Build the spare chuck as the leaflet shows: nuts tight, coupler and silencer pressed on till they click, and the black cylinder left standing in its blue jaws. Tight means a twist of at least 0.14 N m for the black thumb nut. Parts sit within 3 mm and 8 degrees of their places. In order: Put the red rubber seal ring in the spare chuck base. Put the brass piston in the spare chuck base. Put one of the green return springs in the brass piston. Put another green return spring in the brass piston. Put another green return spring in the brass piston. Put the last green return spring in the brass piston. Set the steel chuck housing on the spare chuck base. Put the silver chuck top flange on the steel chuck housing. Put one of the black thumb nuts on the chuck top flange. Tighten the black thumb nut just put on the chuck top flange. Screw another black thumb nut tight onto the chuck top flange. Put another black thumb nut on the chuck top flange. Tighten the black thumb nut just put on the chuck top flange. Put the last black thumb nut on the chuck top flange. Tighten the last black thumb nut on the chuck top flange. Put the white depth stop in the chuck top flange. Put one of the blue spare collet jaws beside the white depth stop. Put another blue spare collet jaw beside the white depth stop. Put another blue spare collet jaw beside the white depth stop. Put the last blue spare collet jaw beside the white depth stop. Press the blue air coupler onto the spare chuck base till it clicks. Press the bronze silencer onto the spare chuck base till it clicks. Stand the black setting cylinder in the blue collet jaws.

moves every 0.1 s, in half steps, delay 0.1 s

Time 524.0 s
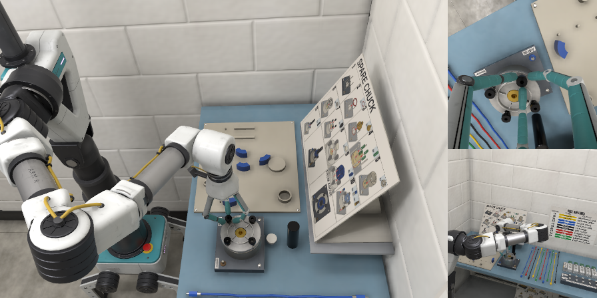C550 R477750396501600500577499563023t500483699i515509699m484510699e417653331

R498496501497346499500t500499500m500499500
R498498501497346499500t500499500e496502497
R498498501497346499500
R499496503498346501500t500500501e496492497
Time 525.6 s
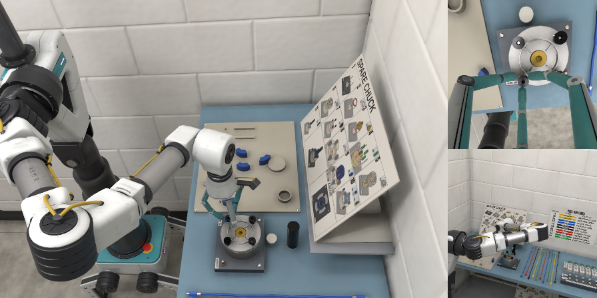C550 R477750396501600500438501421024t500482700i515509699m484509699e417652331

hold
hold
R499498503498502501500t500505500i497498500m504498500
R499498503499502503500
R499498503499506503500t500505500i497498500m504498500
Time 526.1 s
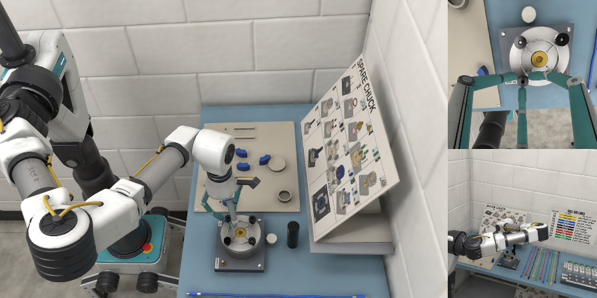C550 R477750396501600500440501420022t500483700i515509699m485509699e417652331

R498498501501514502500t500501500i501500500m500500501
R498498501500538500500t500506498i493496498m506496498e496498497
R498498501500564500500t500511495i486492494m514492494
R498498501500594500500t500516494i480490492m519489492
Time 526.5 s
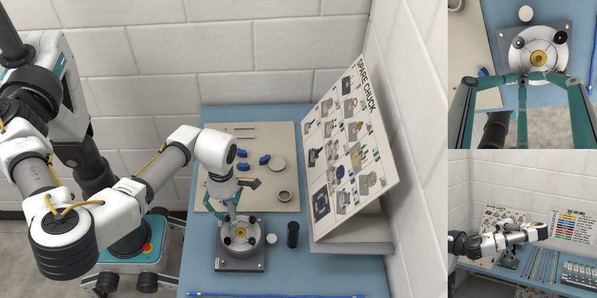C550 R477750396500600500434500425017t500486700i514508699m487508700e417652331

R498496501500612500500m517490492e496502497
R496496502499600498500t500514495
R496496502499578498500t500512496i484493494m514491494
R496496502500556500500t500513495i482492493m516491493
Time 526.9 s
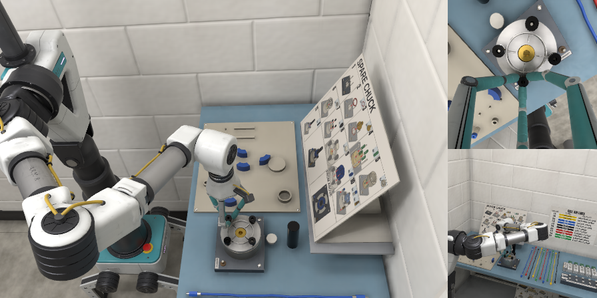C550 R477750396500600500404500473014t500487699i513507699m488507699e417651331

R496496502500548500500t500509497i486495495m511493496
R496496502500546500500
R496498502500488500500t500511497i486494495m512493495
Rm513493495
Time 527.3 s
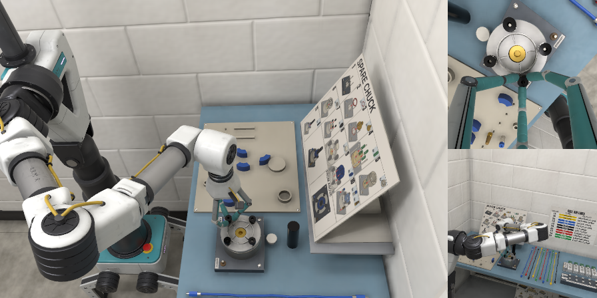C550 R477750396500600500400500504015t500487699i513507699m488507699e417652331

hold
R497496504m514495495
hold
R497496504499496498500t500506498i493496497m508497497
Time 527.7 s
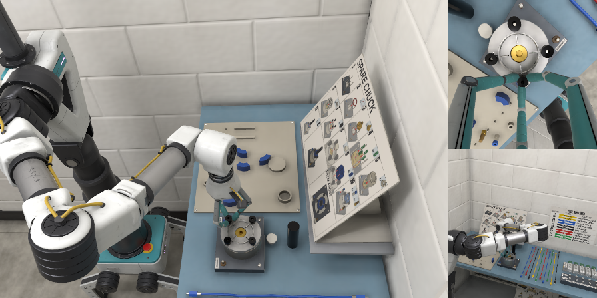C550 R477750396500600500400500492015t500487699i512508699m487506699e417653331

R497496504499492498500t500501500i499500500m501499500
R496496505500470500500t500499500i501500500m499500500e497492499
R497496504500430500500t500498500i501501500m499501500
R497496504500392500500t500498500i502501500m498501500
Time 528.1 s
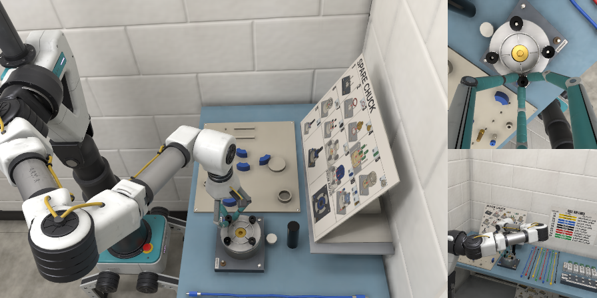C550 R477750396501600500401501487018t500486700i513508699m486506699e417652331

R496496502498372501500m498501500
R496496502498386501500t500499500e495500496
R498498501500426500500t500498500m499501500
R499498503m500502500
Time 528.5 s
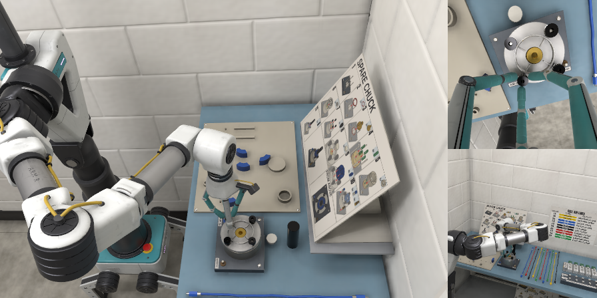C550 R477750396500600500429500430022t500484700i515509699m484507699e417652331

hold
R498498501499498498500i501500500m500501500
hold
hold
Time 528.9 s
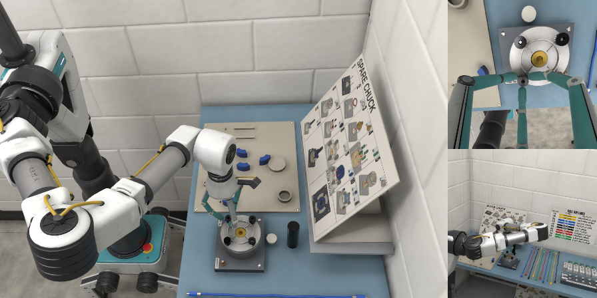C550 R477750396500600501440501420023t500482700i515510699m484509699e417652331

Rt500502500i499499500m502499500
Rt500505500i497498500m504498500
R497496504500506500500t500505500m504498500
R497496504500516500500t500505500i497498500m504498500
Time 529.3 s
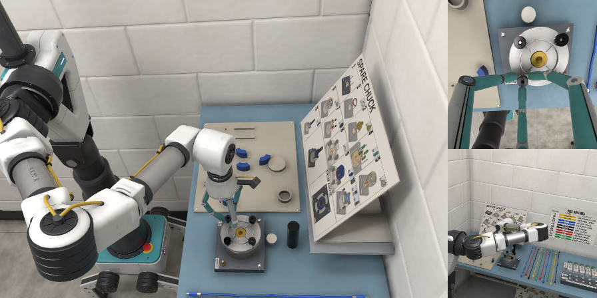C550 R477750396501600500440501420022t500483700i515509699m485508699e417652331

R496498502500538500500t500501500i500499500m501499500
R496498502500562500500t500506497i492496497m508495497
R496498502500592500500t500512495i485492494m514491494e496498497
R498498501500616500500t500516494i480491492m518489492
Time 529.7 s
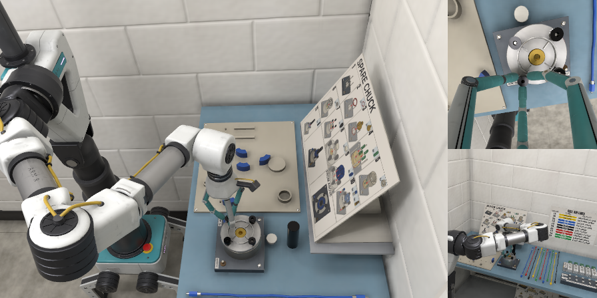C550 R477750396501600500427501432017t500486700i514507699m488507700e417652331

R498496501500630500500
R496496502500636500500e495502496
R496496502502636499500
R496496502502638499500e497498499
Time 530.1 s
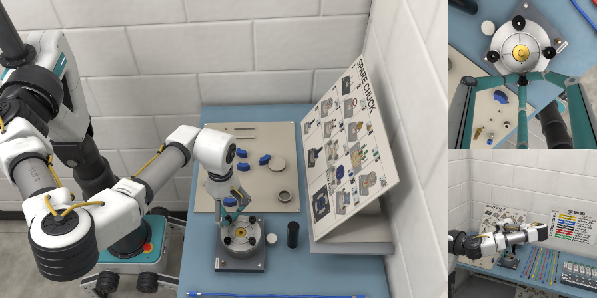C550 R477750396501600500400501496014t500487699i513506699m489507699e417652331

R496498502502638499500
R495496503500638500500
R495496503501636502500
R496496505501636502500e500502500
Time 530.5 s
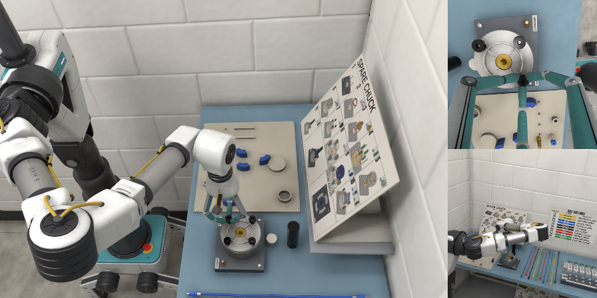C550 R477750396501600500427501569014t500487699i513506699m489507699e417652331

R497496504502636499500
R496496505500636500500
R496496505500638500500e495500496
R496496505500638500500
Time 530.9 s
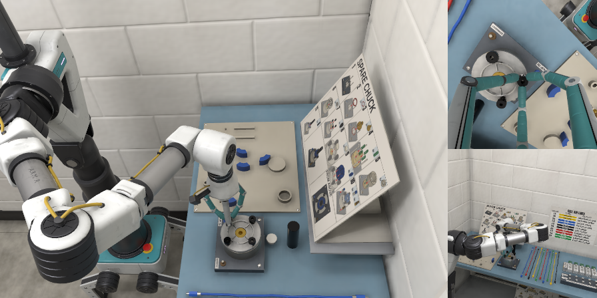C550 R477750396501600500498500600014t500487699i512506699m488506699e417653331

R496496505502638499500
R496498505502636499500e497500499
R497498504502636499500
R498496505500636500500t500514495i481492493m519489492
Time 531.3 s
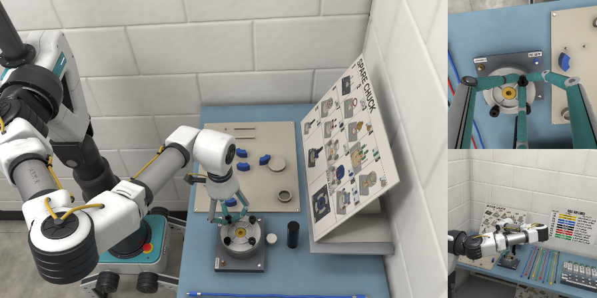C550 R477750396501600500571500571014t500487699i512507699m488507699e416653331

R498496505500636500500
R498496505502636499500e496502497
R499496503502638499500
R499496503502638499500
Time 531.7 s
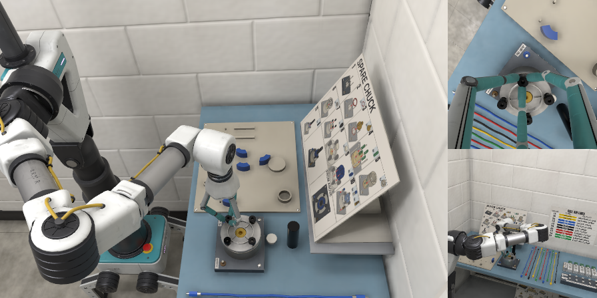C550 R477750396500600500600500500014t500488699i512508699m488506699e417653331

R499498503502638499500e496506497
R499498503500636500500
R499498503500636500500
R499498503500636500500e495504496
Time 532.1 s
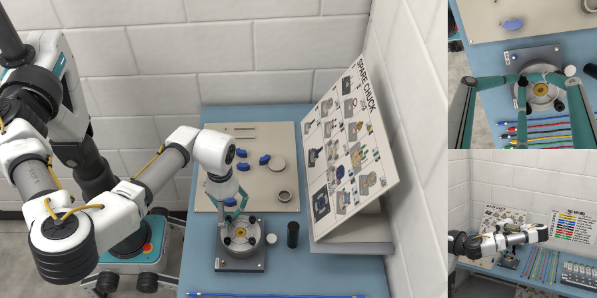C550 R477750396500600500569500428014t500488699i512508699m488507699e417653331

R499496503502638499500
R498496501502630499500e494498497
R498498501500594500500
hold
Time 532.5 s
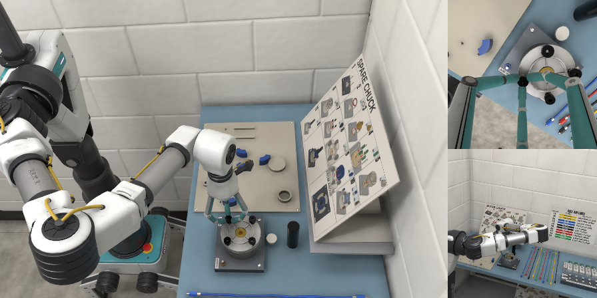C550 R477750396500600501498501400014t500488699i512508699m488507699e417654331

hold
hold
hold
R496496502500496500500t500510497i486493495m515492494
R496496502500482500500t500503499i495497498m505497498
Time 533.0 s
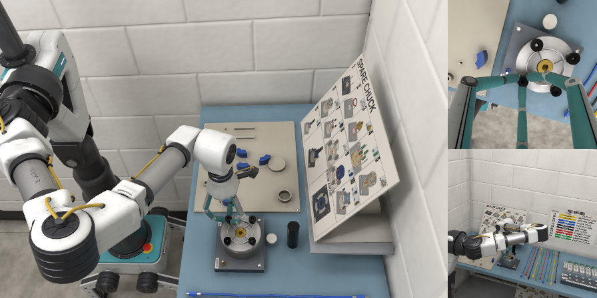C550 R477750396500600500476500403014t500488699i512508699m488507699e417653331

R496498502500440500500t500499500i501500500m499500500
R496498502499396498500t500499500i501501500m499501500e496502497
R496498502499364498500t500499500i501501500m499501500
R498496501499352498500t500498500i502501500m499502500
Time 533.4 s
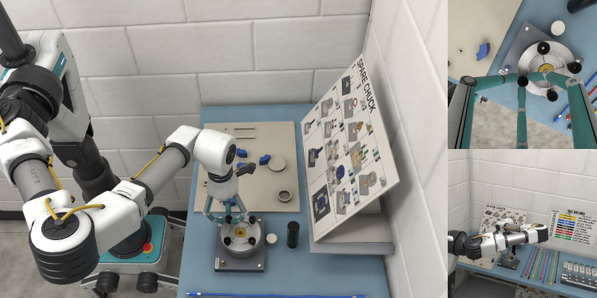C550 R477750396500600500504500400018t500485699i514509699m486507699e417654331

R498498501498348501500e496496497
R499498503498346501500i501500500m498501500
R499498503498346501500t500499500
R497496504500346500500t500498500e497498499
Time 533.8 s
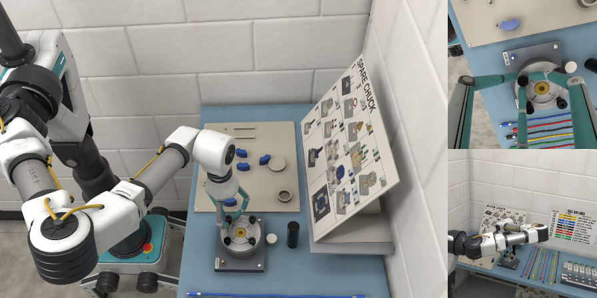C550 R477750396501600500571500430022t500484699i516510699m485508699e417653331

R496496502500346500500
R496496502500346500500m500501500
R499498503497346499500e500500500
R499498503497346499500
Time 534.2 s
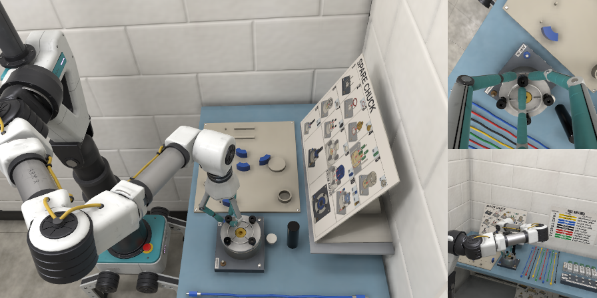C550 R477750396500600501597499523024t500482699i516510699m484509699e416653331

R499498503497346499500e501496502
R497498504498346501500
R498498501498346501500e496498497
R499496503500346500500
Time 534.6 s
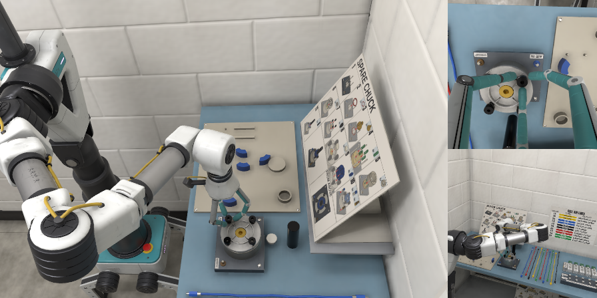C550 R477750396501600500543500591024t500482699i516510699m484510700e417653331

R499496503500346500500e496500497
R497498504500346500500
R496498502497346499500e496498497
R496498502497346499500
